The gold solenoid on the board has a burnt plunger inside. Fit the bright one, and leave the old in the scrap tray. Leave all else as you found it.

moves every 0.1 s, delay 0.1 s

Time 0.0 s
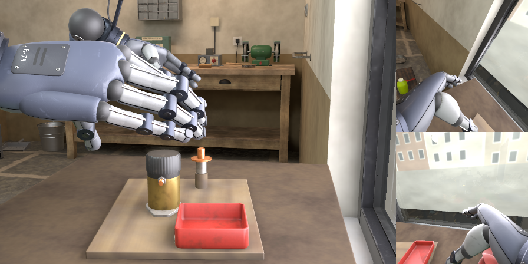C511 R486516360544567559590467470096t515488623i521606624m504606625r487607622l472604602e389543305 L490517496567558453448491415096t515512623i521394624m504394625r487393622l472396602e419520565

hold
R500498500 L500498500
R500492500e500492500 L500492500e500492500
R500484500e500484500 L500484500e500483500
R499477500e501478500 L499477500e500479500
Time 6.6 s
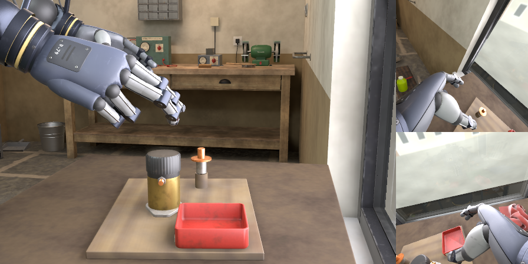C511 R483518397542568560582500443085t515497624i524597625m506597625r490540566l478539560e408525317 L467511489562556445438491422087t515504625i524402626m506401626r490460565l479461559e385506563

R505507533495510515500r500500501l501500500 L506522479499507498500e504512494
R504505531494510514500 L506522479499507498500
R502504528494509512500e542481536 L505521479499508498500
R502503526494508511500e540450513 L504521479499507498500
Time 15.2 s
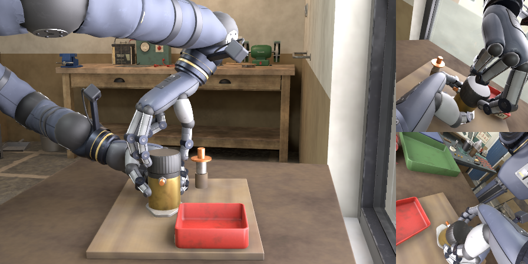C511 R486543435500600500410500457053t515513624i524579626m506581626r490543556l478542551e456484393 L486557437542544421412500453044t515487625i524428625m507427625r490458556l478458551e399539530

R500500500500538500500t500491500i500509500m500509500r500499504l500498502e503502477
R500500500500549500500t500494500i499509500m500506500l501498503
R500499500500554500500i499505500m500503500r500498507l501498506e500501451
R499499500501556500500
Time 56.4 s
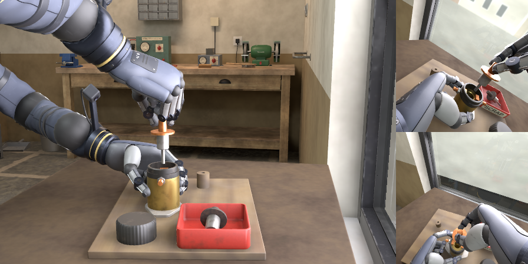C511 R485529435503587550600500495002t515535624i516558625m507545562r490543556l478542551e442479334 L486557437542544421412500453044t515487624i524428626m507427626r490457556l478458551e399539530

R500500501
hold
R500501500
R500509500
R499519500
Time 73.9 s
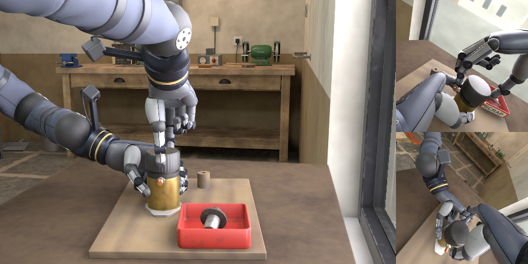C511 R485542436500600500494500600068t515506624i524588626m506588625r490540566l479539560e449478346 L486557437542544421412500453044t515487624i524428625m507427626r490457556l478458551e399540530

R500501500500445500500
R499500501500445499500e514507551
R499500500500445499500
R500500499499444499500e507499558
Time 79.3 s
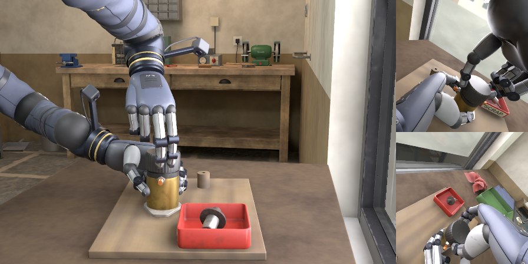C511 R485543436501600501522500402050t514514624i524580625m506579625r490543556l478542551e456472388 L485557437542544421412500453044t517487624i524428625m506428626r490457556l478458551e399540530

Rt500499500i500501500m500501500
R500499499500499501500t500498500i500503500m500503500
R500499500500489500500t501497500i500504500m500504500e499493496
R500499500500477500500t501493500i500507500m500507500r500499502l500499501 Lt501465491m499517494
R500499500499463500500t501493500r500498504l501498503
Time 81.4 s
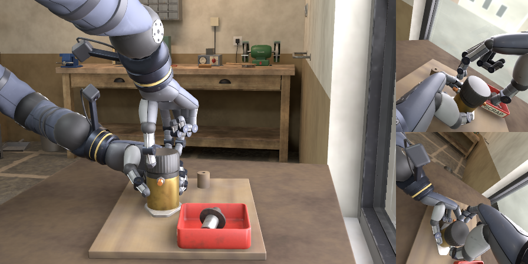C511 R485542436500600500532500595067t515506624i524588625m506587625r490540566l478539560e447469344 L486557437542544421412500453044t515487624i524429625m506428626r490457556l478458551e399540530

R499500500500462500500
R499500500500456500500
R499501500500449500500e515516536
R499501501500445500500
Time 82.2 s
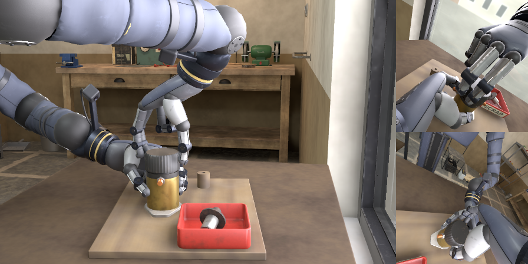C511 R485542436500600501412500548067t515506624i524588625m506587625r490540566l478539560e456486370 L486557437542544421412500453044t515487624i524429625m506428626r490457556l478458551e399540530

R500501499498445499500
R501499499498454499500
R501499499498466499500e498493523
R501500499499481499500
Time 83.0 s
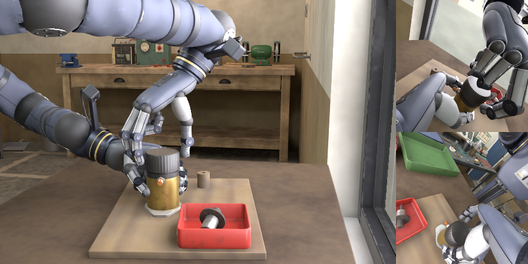C511 R485542435500600500410500456067t515506624i524588625m506587625r490540566l478539560e456483392 L486557437542544421412500453044t515487624i524429625m506428626r490457556l478458551e399540530

Rt500511500i500489500m500489500
R500501500t500512500i500488500m500488500
Rt500505500i500498500m500498500r500500499
R500502500500501500500t501510499i499498500m500498499r500500497l501500498
R500502500500509500500t501518497i499494499m500495498
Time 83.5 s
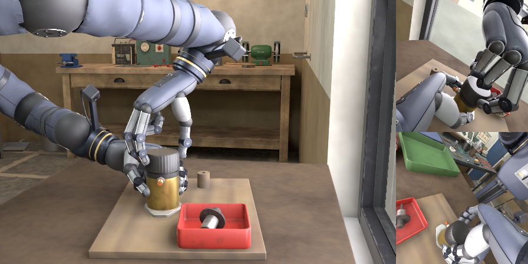C511 R485542435500600500410500456053t515512624i524579626m506579626r490540566l478539560e456484392 L486557437542544421412500453044t515487624i524429625m506428626r490457556l478458551e399540530

R500501500500520500500t502519497i499492499m500492498r500500497l501500497
R499501500500535500500t502521497i499489499m500490498r500500497
R499501500500548500500l500500498e502503465
R499501499501554500500r500500497l500500498
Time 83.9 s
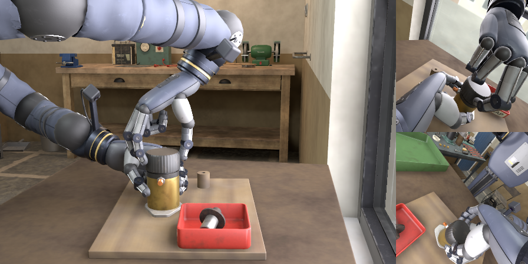C511 R485543436501600500401501484050t515514624i524580625m506579625r491540563l479539557e457485388 L486557437542544421412500453044t515487624i524429625m506428626r490457556l478458551e399540530

R499501500501556500500l500500498e498501446
R500501500501556501500r499500497l500501498
R500501500501556501500e489496444
R500500500501556500500r500501497l500501498
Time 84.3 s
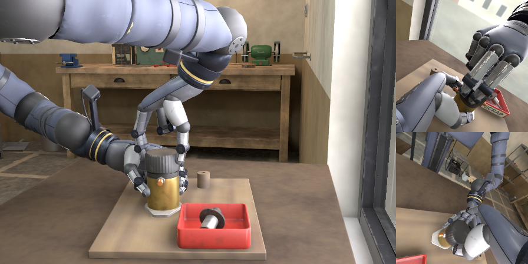C511 R485543436501600500421501561050t515514624i524579625m506579625r490540560l479540554e456486366 L486557437542544421412500453044t515487624i524429625m506428626r490457556l478458551e399539530

R501501500500556500500e483485453
R501500501501550500500
R501500501501543500500t501521497r499501499l500501498e488473479
R502501501501539500500
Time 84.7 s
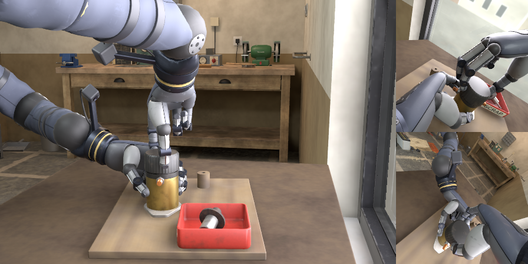C511 R485543436500600499488501599050t516514624i524579626m506579625r491541557l479541552e449480347 L485557437542544421412500453044t515487624i524429625m506428626r490457556l478458551e399540530

R501501501501534500500
R501501501500530500500t500521496r500502499
R501501500500528500500e497474507
R501501500500527500500e499484507
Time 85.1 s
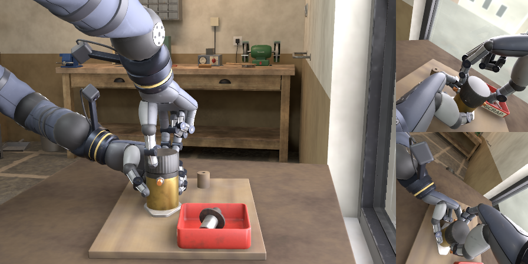C511 R485543436500600500539500592050t516514624i524579626m506579625r490542556l478542551e446466346 L485557437542544421412500453044t515487624i524429625m506428626r490457556l478458551e399540530

R501501500500529500500
R501501500500532500500 Lt504465492
R502500500500533500500
R502500500500537500500
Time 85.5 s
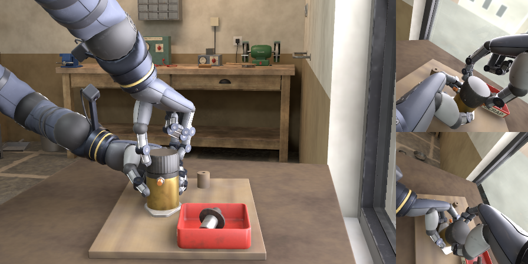C511 R485543436500600500574500568050t514514624i524579626m506579625r490543556l478542551e446462348 L485557437542544421412500453044t515487624i524429625m506428626r490457556l478458551e399540530

R502501500500546500500e511501528
R502501500500553499500
R502500500499556499500e513500547
R502501500499557500500
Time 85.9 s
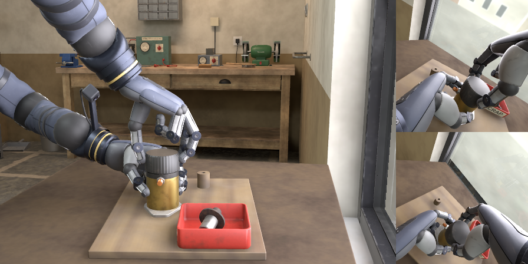C511 R485543436500600501600500509050t514514624i524578626m506579625r490543556l478542551e451462359 L485557437542544421412500453044t515487624i524429625m506428626r490457556l478458551e399540530

R501501499500557500500e509507548
R500501499500556500500
R500501499499556501500e504512540
R500501499499551501500t504522497i499492499m500492499
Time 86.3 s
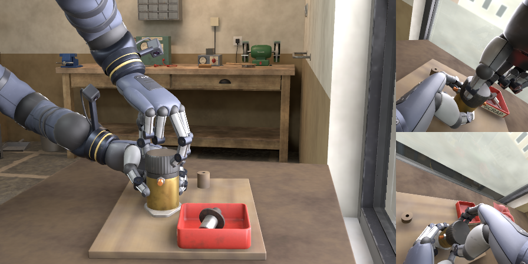C511 R485543435501600501574500433050t513513624i524578626m506579625r490543556l478542551e454465378 L486557437542544421412500453044t516487624i524429625m506428626r490457556l478458551e399540530

R500501500499540501500
R499500500500526501500
R500501499500512501500
R500501499
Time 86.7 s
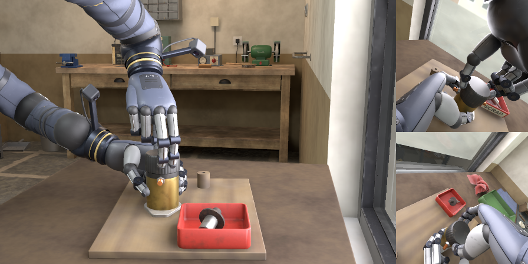C511 R485543436501600500524500403050t513514624i524579626m506579625r490543556l478542551e455470389 L485557437542544421412500453044t516487624i524429625m506428626r490457556l478458551e399540530

hold
hold
R500500499t502512499i500495499m500495499
Rt500501500i500499500m500499500
R500499500t500499500i500501500m500501500
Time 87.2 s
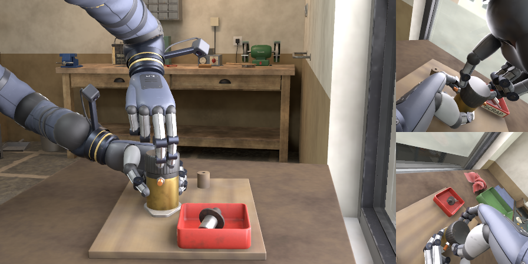C511 R485543435501600500521500402051t514513624i524579626m506579625r490543556l478542551e455471389 L485557437542544421412500453044t516487624i524429625m506428626r490457556l478458551e399540530

R500499500500499501500t500498500i500503500m500503500
R500499500500489500500t500497500i500504500m500504500
R500499500500477500500t501494500i500507500m500507500r500499502l500499501
R500499500500462500500t501494500i500506500m500506500r500498504l500499504e498485480
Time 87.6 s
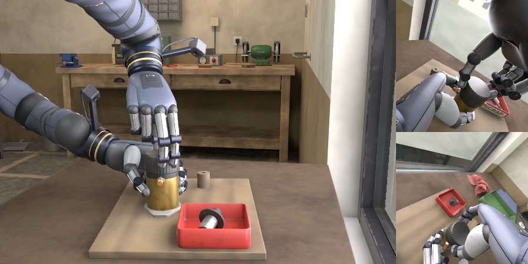C511 R485543435501600500532500405058t513510624i524582626m506582625r490543556l478542551e455470388 L485557437542544421412500453044t515488624i524429625m506428626r490457556l478458551e399540530

R500500500500451500500t501496500r500497505l501498506
R500500500500446500500t501499500r500498506l500500504e495484463
R500500500500445500500r500500504l500500502
R500500500500445500500r500500504l500500502
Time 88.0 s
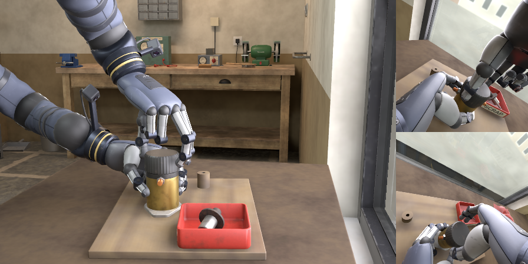C511 R486543435500600500587500451067t514505624i524587626m506587625r490540562l478540556e454464376 L485557437542544421412500453044t515487624i524429625m506428626r490457556l478458551e399540530

R500500500500445500500r500500502e490499453 Lt502465491
R500500500500445500500r500500502
R499499500501447500500r500500502l500500501e486499460
R500500500501455500500
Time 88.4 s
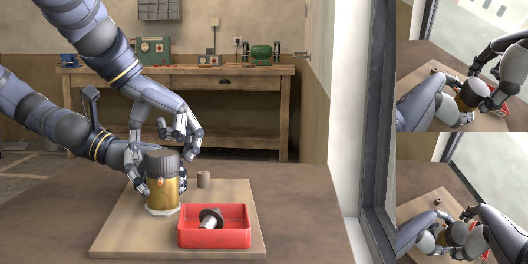C511 R485543436500600499595500531067t515506624i524587626m506587625r490540565l478540558e450463356 L486557437542544421412500453044t515487624i524429625m506428626r490457556l478458551e399540530

R500500501500463500500l501500501e492493486
R501500500500467501500
R501499500501470500500
R501499500501472500500l500499501e500514491
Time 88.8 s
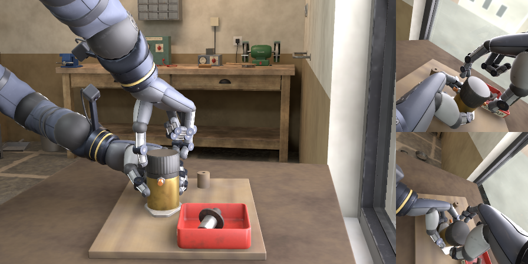C511 R485543436500600499564501577067t515506624i524587626m506587625r490540566l479540559e446460349 L486557437542544421412500453044t515487624i524429625m506428626r490457556l478458551e399540530

R501500500500473500500
R501500500500473500500
R499500500500470499500
R499500500500465499500
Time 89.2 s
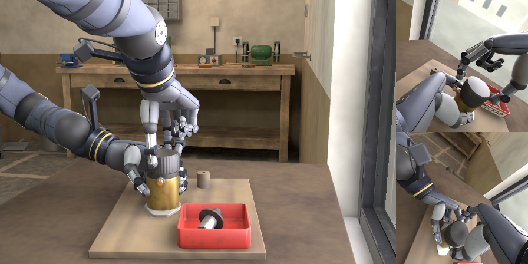C511 R486542436500600500529500596067t515506624i524587626m506587625r490540566l478539559e447468345 L486557437542544421412500453044t515487624i524429625m506428626r490457556l478458551e399540530

R499500500500462500500
R499501500500457500500e512524521
R500501500500450500500
R500500501500446500500e516512545
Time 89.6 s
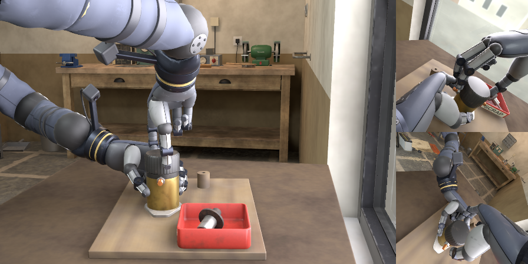C511 R485543435500600500469500595067t515506624i524587626m506587625r490540566l478539559e450481349 L486557437542544421412500453044t515487624i524429625m506428626r490457556l478458551e399540530

R499500500500445500500
R499500500500444499500
R499500500499444499500e508502557
R500500499498444499500
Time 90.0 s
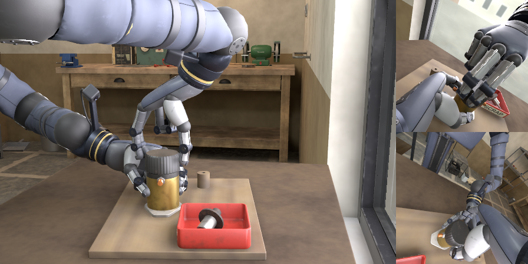C511 R485543436500600502409499542067t515506624i524587626m506587625r490540566l478539559e456486369 L486557437542544421412500453044t515487624i524429625m506428626r490457556l478458551e399540530

R501499499498445499500e500495550
R500500500499452499500
R501499499499463499500
R501500499498477499500
